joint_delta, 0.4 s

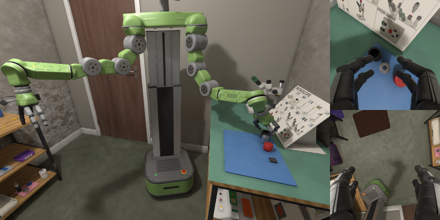R joints 58 44 40 17 147 121 -152, 432 -697 996, 15 2 -99, -58 -81 -11, 126, tips 18 -74 147, 18 74 147, -18 74 147, -18 -74 147. L joints 24 7 33 61 108 114 -52, 468 525 867, -14 56 -82, 97 24 0, 51, tips 19 34 147, 18 -33 147, -18 -34 147, -18 33 147. Torso joints 739. Base. Camera 1150 -123 1348, -90 9 -42, 11 99 -3

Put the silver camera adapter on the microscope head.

Rr500500500 L513522447475541423557499t500500500i500500500m500501500r500500500 B500500500
